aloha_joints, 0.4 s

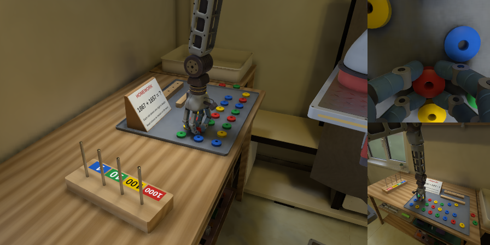R joints 1 68 104 0 8 -77, 665 -6 21, -1 0 -100, 24 97 0, 10, tips 19 -13 146, 18 14 146, -18 11 146, -18 -11 146. Torso joints 578. Base. Camera 178 822 587, 48 -73 -49, -83 -55 1
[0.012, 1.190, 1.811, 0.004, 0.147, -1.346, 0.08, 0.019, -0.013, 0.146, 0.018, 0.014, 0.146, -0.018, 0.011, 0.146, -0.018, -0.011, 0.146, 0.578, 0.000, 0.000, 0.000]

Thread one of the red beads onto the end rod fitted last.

[-0.072, 1.094, 1.887, 0.006, 0.166, -1.264, 0.00, 0.019, -0.003, 0.142, 0.018, -0.002, 0.140, -0.018, -0.004, 0.139, -0.018, 0.004, 0.139, 0.578, 0.000, 0.000, 0.000]
